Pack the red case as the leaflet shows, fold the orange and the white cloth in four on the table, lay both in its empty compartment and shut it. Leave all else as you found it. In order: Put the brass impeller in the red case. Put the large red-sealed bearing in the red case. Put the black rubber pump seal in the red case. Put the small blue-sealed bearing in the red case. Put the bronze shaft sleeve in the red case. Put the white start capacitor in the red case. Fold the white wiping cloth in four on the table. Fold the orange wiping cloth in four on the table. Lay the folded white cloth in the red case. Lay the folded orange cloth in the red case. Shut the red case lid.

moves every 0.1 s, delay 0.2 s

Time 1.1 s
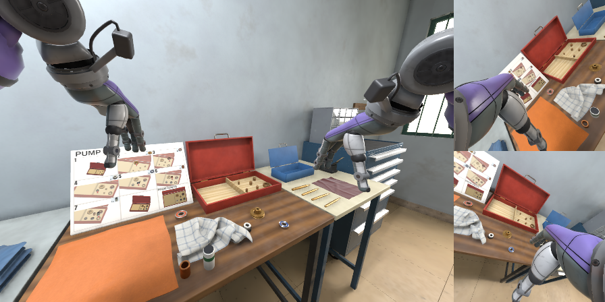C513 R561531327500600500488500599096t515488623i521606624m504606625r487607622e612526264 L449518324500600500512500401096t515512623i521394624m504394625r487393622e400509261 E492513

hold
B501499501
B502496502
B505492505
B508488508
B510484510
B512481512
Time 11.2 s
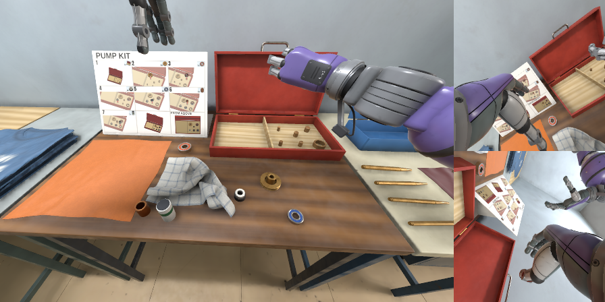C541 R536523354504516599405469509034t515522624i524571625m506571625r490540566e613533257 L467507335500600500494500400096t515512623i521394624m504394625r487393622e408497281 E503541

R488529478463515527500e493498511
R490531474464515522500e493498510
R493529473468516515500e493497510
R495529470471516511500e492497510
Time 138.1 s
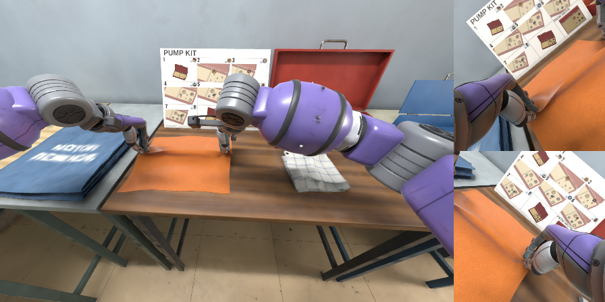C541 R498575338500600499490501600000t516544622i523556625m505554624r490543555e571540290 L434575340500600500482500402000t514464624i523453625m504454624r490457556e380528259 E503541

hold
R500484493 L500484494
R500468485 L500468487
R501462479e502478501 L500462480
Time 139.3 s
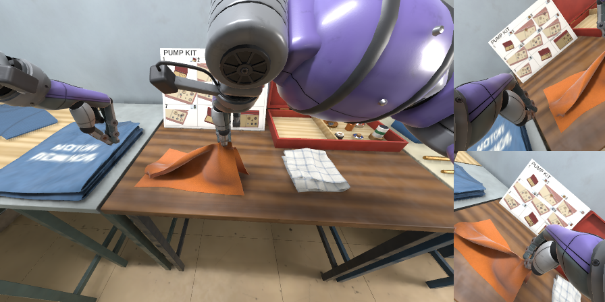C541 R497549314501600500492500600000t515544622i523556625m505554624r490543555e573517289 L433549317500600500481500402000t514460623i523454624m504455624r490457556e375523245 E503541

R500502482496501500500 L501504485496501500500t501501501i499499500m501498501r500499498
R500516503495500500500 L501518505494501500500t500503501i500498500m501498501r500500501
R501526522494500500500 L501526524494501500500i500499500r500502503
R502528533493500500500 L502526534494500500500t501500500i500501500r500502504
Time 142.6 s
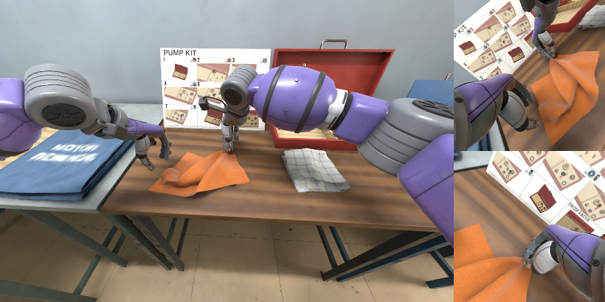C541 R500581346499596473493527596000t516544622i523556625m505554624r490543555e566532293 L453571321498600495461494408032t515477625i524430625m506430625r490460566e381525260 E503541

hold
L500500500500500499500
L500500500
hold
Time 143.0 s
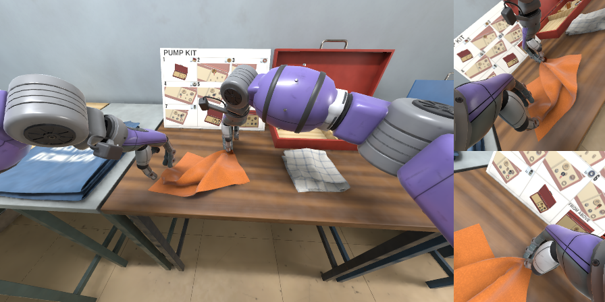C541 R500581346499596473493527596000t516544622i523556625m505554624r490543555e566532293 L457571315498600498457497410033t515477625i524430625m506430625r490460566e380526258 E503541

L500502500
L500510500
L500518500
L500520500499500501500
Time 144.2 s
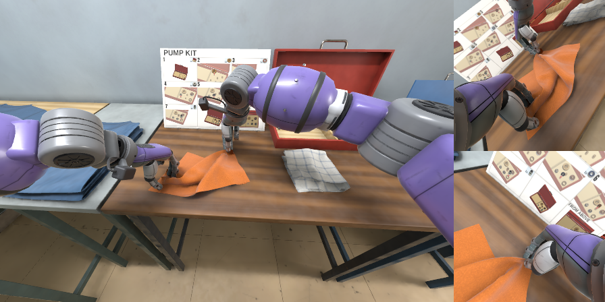C541 R500581346499596473493527596000t516544622i523556625m505554624r490543555e566532293 L457582315499600497457497410032t515477625i524430625m506430625r490460566e380529258 E503541

hold
L500502500
L500502500
L500502500
hold
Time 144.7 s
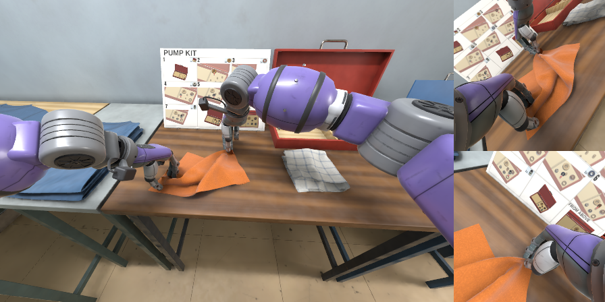C541 R500581346499596473493527596000t516544622i523556625m505554624r490543555e566532293 L457582315499600497457497410032t515477625i524430625m506430625r490460566e380529258 E503541

hold
Li500499500
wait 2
L500502500500500500500t500493499i500504500m500504500
L501502502501500500500
L501501503i500504500m500504500
L501501503t500497500i500504500m500504500
L501501503t500497500i500504500m500504500
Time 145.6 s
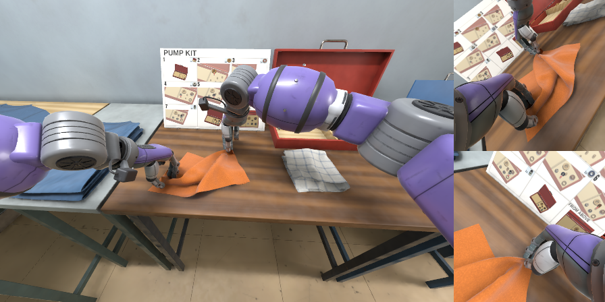C541 R500581346499596473493527596000t516544622i523556625m505554624r490543555e566532293 L457583316499600499457498410023t515471624i524434625m506434625r490460566e380529259 E503541

L502502503i500504500
L502502503t500497500i500504500m500503501
L501501504t500496500i500504500m500503501
L501501504i500504500m500503501
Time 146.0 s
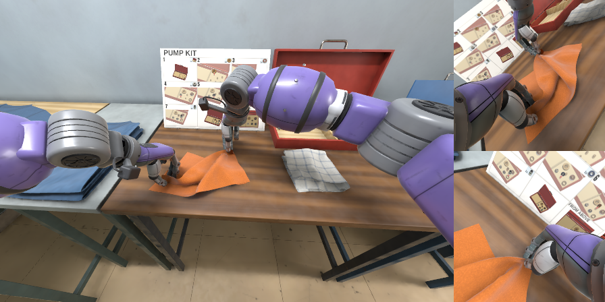C541 R500581346499596473493527596000t516544622i523556625m505554624r490543555e566532293 L458583317499600499457498410016t515469624i524439625m506439624r490460566e381529260 E503541

L502502503t499496500i500504500m500504500
L501502502t499496500i500503501m500504501
Lt500495500i500503501m500503501
Lt500493499i500504500m500504500
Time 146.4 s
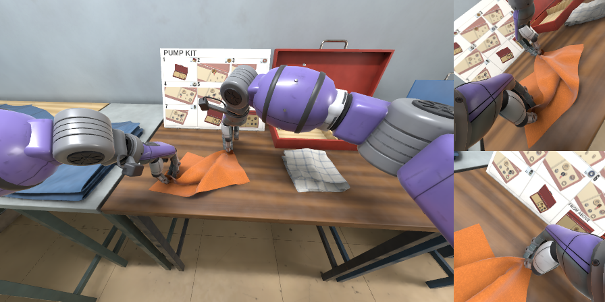C541 R500581346499596473493527596000t516544622i523556625m505554624r490543555e566532293 L458583318499600499457498410008t515467625i524444625m506444624r490460566e382529261 E503541

L500502500t500497499i500506499m500505500
Li500506499m500501500
L500502500i500506499
Lt501490498i499502499m500503499
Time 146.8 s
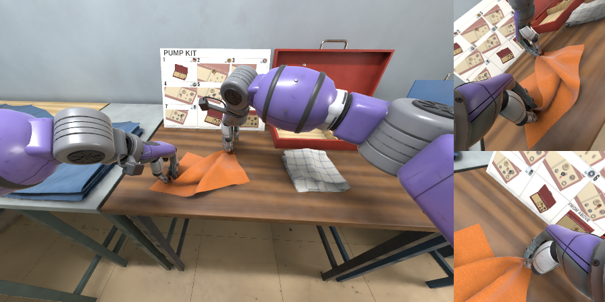C541 R500581346499596473493527596000t516544622i523556625m505554624r490543555e566532293 L459583319499600499457498410006t515468626i524448626m506447626r490460566e382529261 E503541

Lt501483495i498504497m500506497r500499498
Lt502476492i497508496m499510495r500500497
Lt503476492i497509496m499510495
Lr500500497
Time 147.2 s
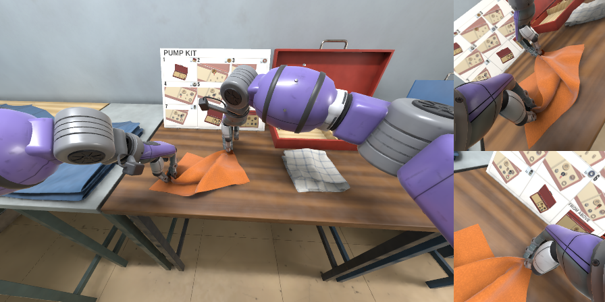C541 R500581346499596473493527596000t516544622i523556625m505554624r490543555e566532293 L459583319499600499457498410001t514465625i524450625m506448625r490460565e382529262 E503541

Lr500500497
Li497510496
L500497500t504478491m499510495r500499497
L498487500501499499500
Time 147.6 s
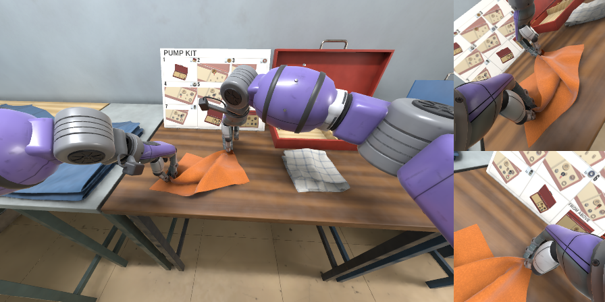C541 R500581346499596473493527596000t516544622i523556625m505554624r490543555e566532293 L459583318499600499457498410000t513463625i524450626m506448625r490460561e382529262 E503541

L497477500501497498500r500499497
L496474500501497499500
L497479500501498500500r500499498
L498488500
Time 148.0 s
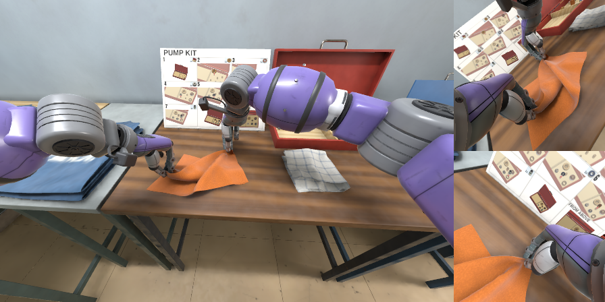C541 R500581346499596473493527596000t516544622i523556625m505554624r490543555e566532293 L458576318500600500459500409000t513462625i524450625m506449625r490459558e381528260 E503541

Lr500499499
Lr500499499
hold
R500497498501500500500 L499498501
R499485491507501500500 L493490502500498500500
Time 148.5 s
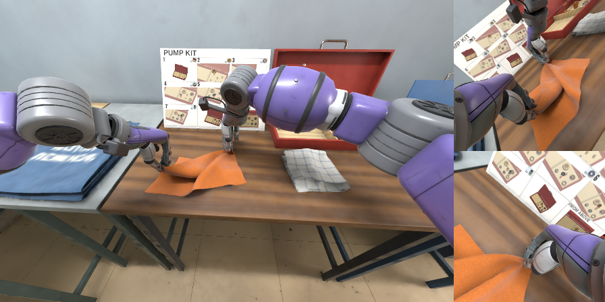C541 R500581346499596473493527596000t516544622i523556625m505554624r490543555e566532293 L457571318500600500460500408000t513462624i524450625m506449625r490457556e381526259 E503541

R498473484512502500500 L487483504500497500500
R499468481514502499500 L484480504500497500500
R499469481514502499500 L484479504500496500500
R498470480513502500500 L484479503500496500500
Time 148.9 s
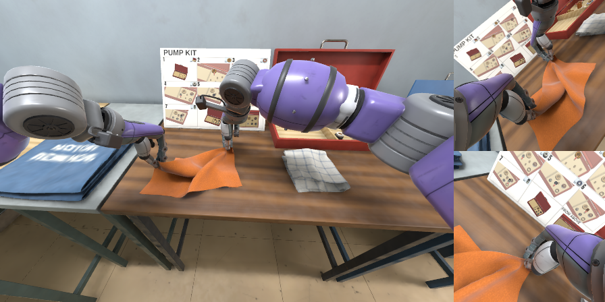C542 R500575342498598482495518598000t516544622i523556625m505554624r490543555e569529292 L454568319500600500463500407000t513462624i524450625m506449625r490457555e380526258 E503541

R498471479512502500500e507482496 L485479500499497500500
R497472478510501499500e503481497 L486479497499496500500
R497474475506500499500e502482497 L486479493500496500500
R498478473 L487480489500497500500
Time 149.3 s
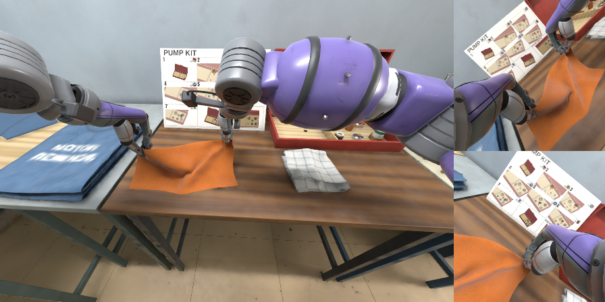C541 R499561334499600503498497600000t516544622i523556625m505554624r490543555e574522290 L447558320501600500468500405000t513462624i524450625m506449625r490457555e378524254 E503541

R498480472498499500500 L489481487500497501500
R498482471496498500500 L490483484500497501500
R498482470496498499500 L490483483500497500500
R498482470497498499500 L490484482499497500500
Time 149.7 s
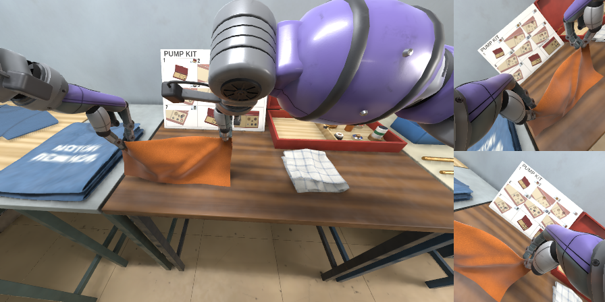C541 R498552323499600508498492600000t516544622i523556625m505554624r490543555e574516289 L441550316500600500473500404000t513462624i524450625m506449625r490457555e376523249 E503541

R497482470497498500500e497476494 L491484482499497500500
R498483472497498500500e499471491 L493485484500497500500
R499484474497498499500e498478493 L493487486
R499487479 L495490490499499500500
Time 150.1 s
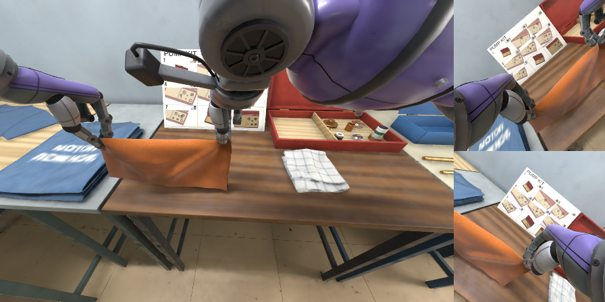C541 R497543310499600504494496600000t516544622i523556625m505554624r490543555e574509287 L437542309500600500477500403000t513462624i524450625m506449625r490457555e375522243 E503541

R499490484498499500500 L496493493499499500500
R499495492 L498496496500499500500
hold
hold
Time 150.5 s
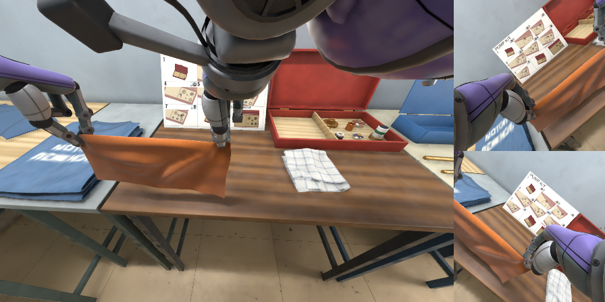C541 R496537300500600501492499600000t516544622i523556625m505554624r490543555e573501285 L435537303501600500480500402000t514462624i524450625m506449625r490457555e374522240 E503541

hold
hold
hold
hold
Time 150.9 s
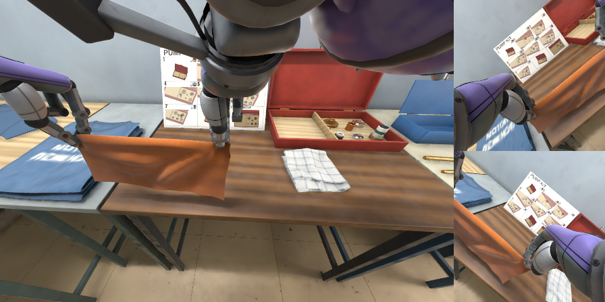C541 R496537299500600501492499600000t516544622i523556625m505554624r490543555e573501285 L435537303500600500480500402000t514462624i524450625m506449625r490457555e374522240 E503541

hold
hold
hold
hold
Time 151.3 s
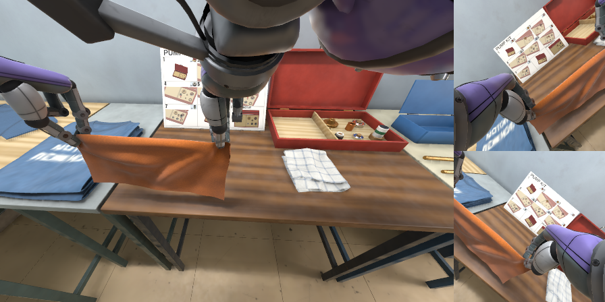C541 R496537299500600501492499600000t516544622i523556625m505554624r490543555e573501285 L435537303500600500480500402000t514462624i524450625m506449625r490457555e374522240 E503541

hold
hold
hold
hold
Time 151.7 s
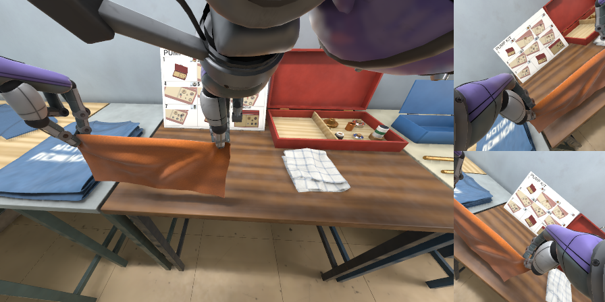C541 R496537299500600501492499600000t516544622i523556625m505554624r490543555e573501285 L435537303500600500480500402000t514462624i524450625m506449625r490457555e374522240 E503541

hold
hold
R500516506497500500500 L500516506498500500500
R499532513495500500500 L502531513495500500500
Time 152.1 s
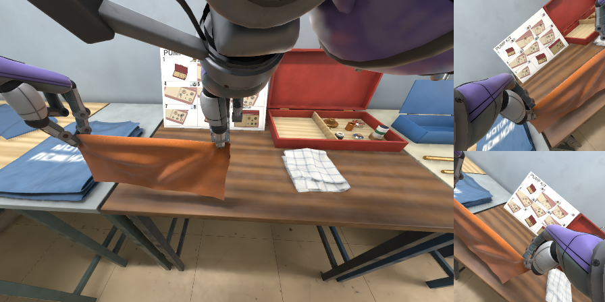C541 R496537299500600501492499600000t516544622i523556625m505554624r490543555e573501285 L435537303500600500480500402000t514462624i524450625m506449625r490457555e374522240 E503541

R500535522495500500500 L502534522494500501500
R501530528495500500500 L502529529495500501500e505499517
R502526532494500501500 L503526532495500500500e507497522
R502524535495500501500 L502523534495500500500
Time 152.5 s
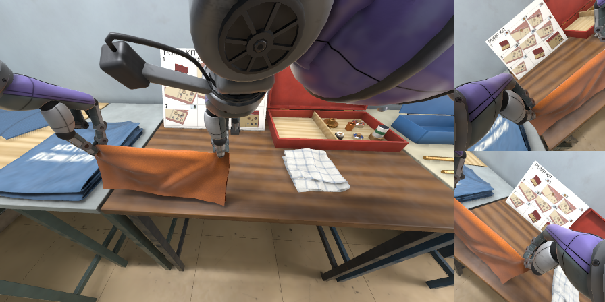C542 R496547305500600495492505600000t516544622i523556625m505554624r490543555e573508287 L435547308500600494480494402000t514462624i524450625m506449625r490457555e375523243 E503541

R502525536495500501500e500516503 L502524536495500500500
R502525534495499501500 L502524534496500500500
R502526533496499501500 L502527533496499501500
R501527531497500500500 L502528532497499501500
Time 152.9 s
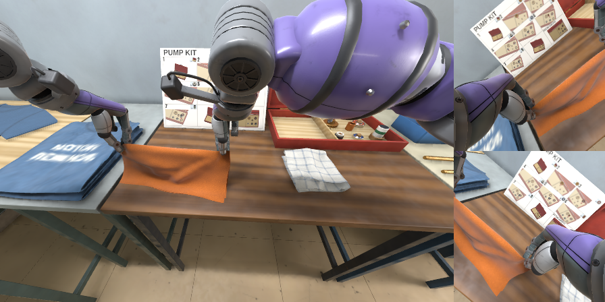C542 R497558319499599486492514599000t516544622i523556625m505554624r490543555e574517289 L436558323500599485480486403000t514462624i524450625m506449625r490457555e379522254 E503541

R501528531497501500500 L502528531497500500500
R501528531496500501500 L501527530497500500500
R502525529497500501500 L501525529497500500500
R501521527498500500500 L501521527497500500500
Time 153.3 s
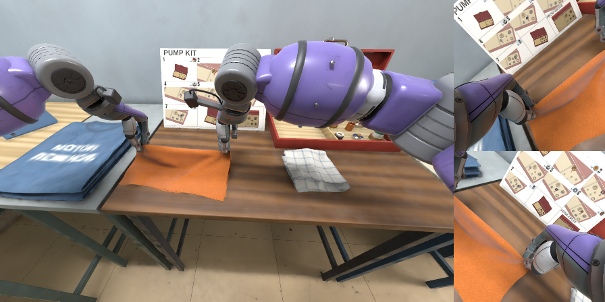C541 R498570333499598479492520598000t516544622i523556625m505554624r490543555e571525291 L437570337499598479481479404000t514462624i524450625m506449625r490457555e385525266 E503541

R500514521498500500500e490504503 L501514521e514501515
R500510515 L501509515499500500500
R501504508 L501504508
hold
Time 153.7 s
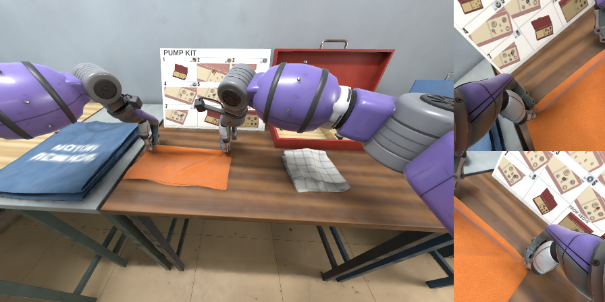C542 R498580344499597474492526596000t516544622i523556625m505554624r490543555e566530293 L438580348499597474481474405000t514462624i524450625m506449625r490457555e391527275 E503541

hold
hold
hold
Rt502516493i499490496m500492496r500500501 Lt503481493i497507497m499508496r500500501
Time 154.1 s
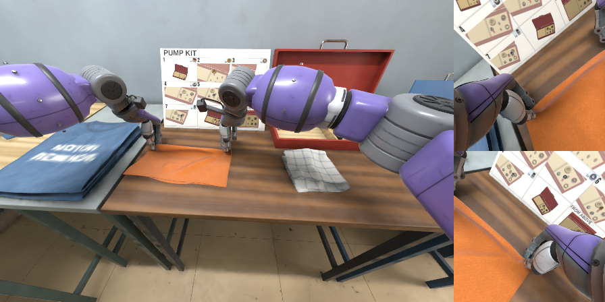C541 R499581346499597474492525596000t516544622i523556625m505554624r490543555e565530293 L438581350499596474481474405000t514462624i524450625m506449625r490457555e393527276 E503541

Rt501504498i500498498m501500499r500498505 Lt502493497i499498499m500499499r500502505
Rt499489502i500507500m501509501r500497507 Lt502506499i500488500m500489500r500503507
Rt499483502i500510500m501511501r500499505 Lt502511500i500487500m500486501r500501505
Rt499482502i500509501m500510501r500499506 Lt501513501i500485500m500487501r500500506
Rt500491501 Lt500507501i500493500m500494501r500500504
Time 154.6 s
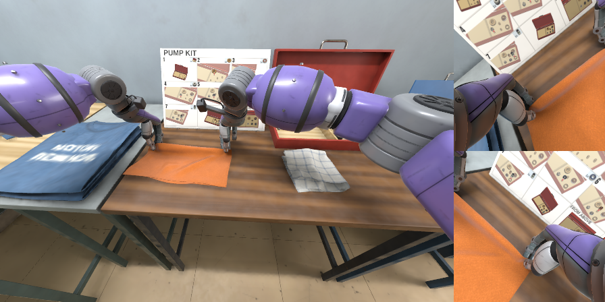C541 R499581346498597475492525596005t516540623i523560624m506560624r490540561e565530293 L438581350499596474481474405006t515464623i524443625m506442624r490460561e393527276 E503541

Lt500502500
hold
hold
Rm500499500
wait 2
R495485494t500495500i500505500m500505500 L502484495500501500500t500505500i500495500m500496499
R491471488500498500500 L503470491501503500500
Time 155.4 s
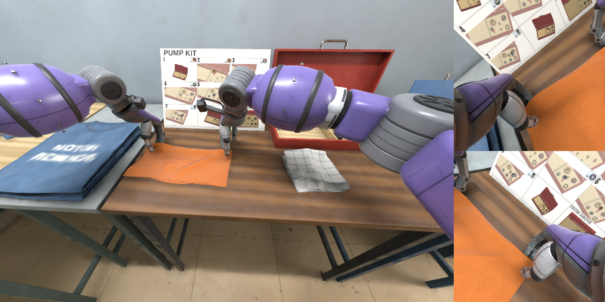C541 R499581346498597475492525596024t515527624i524567625m506566625r490540566e565530293 L438581350499596474481474405025t515473624i524433625m506433626r490459566e393527276 E503541

R490476487501492501500 L504474489502508499500m500496500
R491489489502486502500t500499500 L505486489502514498500i500499500
R492496490502483502500 L505493488502516498500
R492497488502482502500 L506494486502517498500
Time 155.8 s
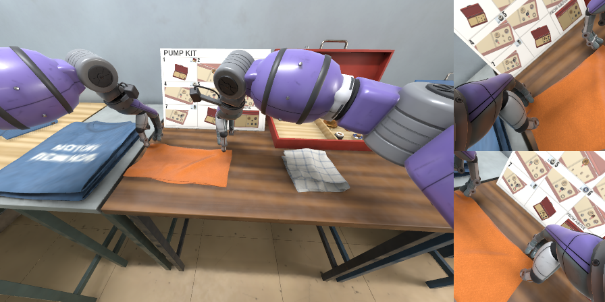C541 R496573342499597475486524596033t515522624i524571625m506571625r490540566e565526293 L439572347498597476475476406033t515477624i524429625m506429625r490459566e391525274 E503541

R490497485502482503500 L507494485502517497500
R488498483502483503500e504500499 L508495487503516497500
R487498483502483502500 L510497490503516498500
R487497483502483502500 L512498493502517498500
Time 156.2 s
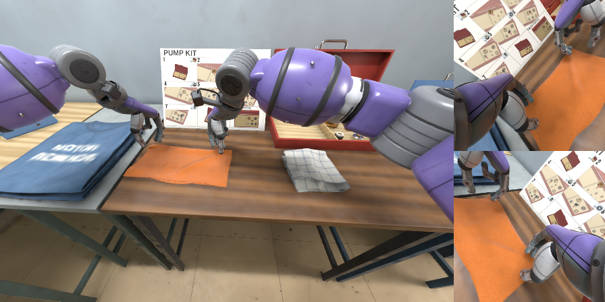C541 R492571337502598479461520590034t515522624i524572625m506571625r490540566e568528292 L442569341496598480451480415034t515478624i524429625m506428625r490459566e388525271 E503541

R487498483502483502500 L513499496502517497500
R487498482502483503500 L513500499502516497500e503500504
R487498482502483503500 L512501501502516498500e504499505
R488498483503483502500 L514501502503517498500
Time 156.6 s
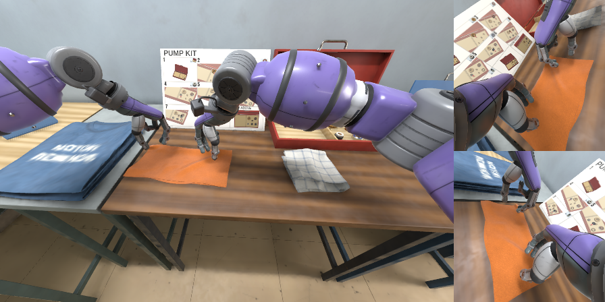C541 R486570329505599484438516577034t515522624i524572625m506571625r490540566e569528292 L446568338495599486430486430034t515478624i524429625m506428625r490459566e387527270 E503541

R488498484502482502500 L515501504503516497500
R488498487502483502500 L515502505502516497500
R489499489502483502500 L516503506502516498500
R489500491502483503500 L517502507503516498500
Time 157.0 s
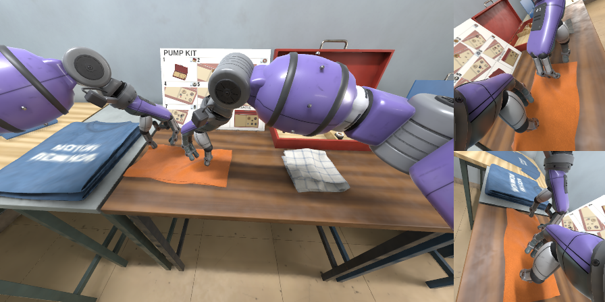C541 R480569322505599489419511558034t515522624i524572625m506571625r490540566e569530292 L453568339495599491415491448034t515478624i524429625m506428625r490459566e390527274 E503541

R485500492502483503500e492503502 L516502507503516498500
R481500492502483502500 L515503507503516498500
R478501494503483502500 L514502506503515498500
R479502498503483502500 L512502505502512498500
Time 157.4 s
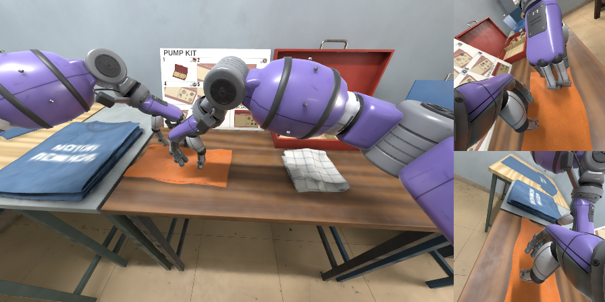C541 R475569318504600493407506536034t515522624i524572625m506571625r490540566e566532293 L460569342497600496404496471034t515478624i524429625m506428625r490459566e396529280 E503541

R481502501502484502500 L511501504501510498500
R484503503501487502500 L508501503501508499500
R487502503501490502500 L504501502
R491501502501492501500 L501501501
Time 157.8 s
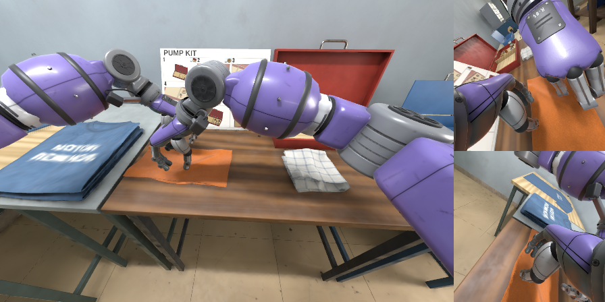C541 R466569317502600498401502511034t515522624i524572625m506571625r490540566e558534294 L465570344500600499400500490034t515478624i524429625m506428625r490459566e402531285 E503541

R495501500
R498501500501499500500
hold
hold
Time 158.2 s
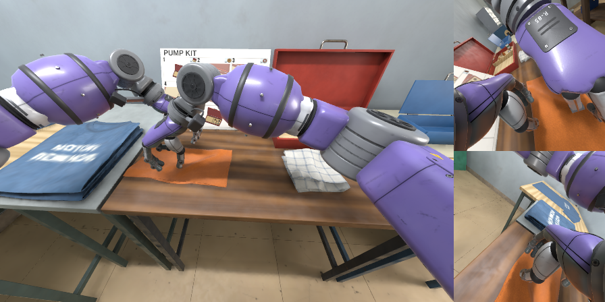C541 R461570318501600499400501499034t515522624i524572625m506571625r490540566e553536295 L466570345500600500400500494034t515478624i524429625m506428625r490459566e403531286 E503541

R502508503500507500500 L500509503
R503517506500513500500 L500519505e502505501
R503521507500512500500 L501522505500499500500
R502520505500509500500e505505499 L500519504
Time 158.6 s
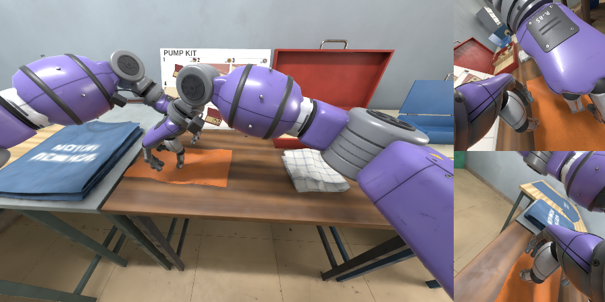C541 R462572318501600500400501503034t515522624i524572625m506571625r490540566e553536295 L466572345500600500400500494034t515478624i524429625m506428625r490459566e404532286 E503541

R501517503500506500500 L500516502
R501512501 L500511500
R500507500 L500505500
hold
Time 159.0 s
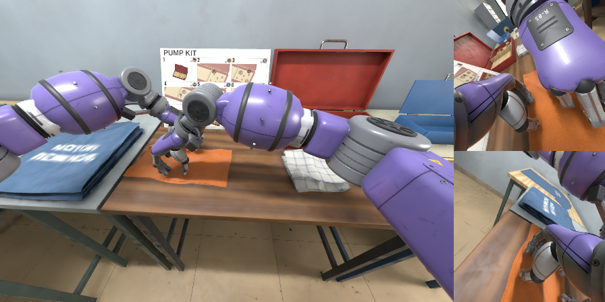C541 R462580321501600500402501517034t515522624i524572625m506571625r490540566e556539294 L467580347500600500400500493034t515478624i524429625m506428625r490459566e404535286 E503541

hold
hold
R500501499 L500501500
R500503499 L500503500
R500504500 L500505500
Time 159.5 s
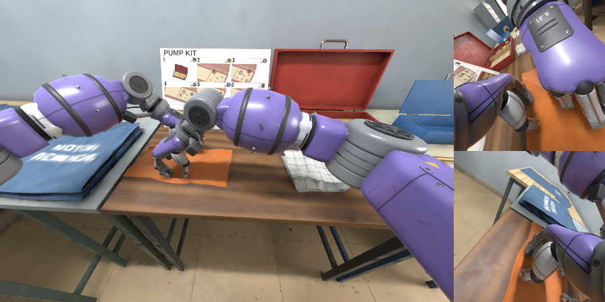C541 R462582321501600500402501518034t515522624i524572625m506571625r490540566e556540294 L467582347500600500400500493034t515478624i524429625m506428625r490459566e404536286 E503541

R500505500 L500505500
R500505500 L500505500
L499506500
R500506501 L499506500t500499500
